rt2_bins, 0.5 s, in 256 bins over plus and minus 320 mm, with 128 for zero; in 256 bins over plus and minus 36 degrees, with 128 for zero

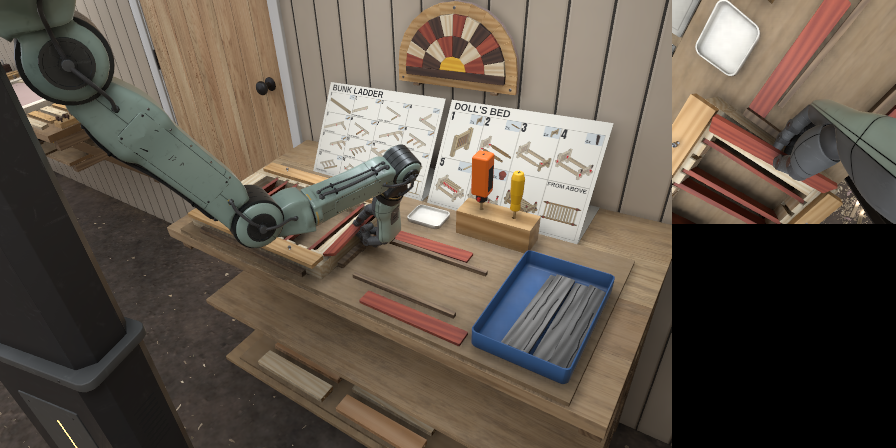R 564 -197 896, 19 85 -49, -11 -47 -87, 4, tips 19 44 149, 31 66 150, 8 68 150, -13 48 76. Camera -413 -659 1642, 73 40 -56, 41 -91 -12

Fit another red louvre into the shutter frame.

0 136 160 139 83 138 126 255 128 128 128 128 128 128 128 128 128 128 128 127
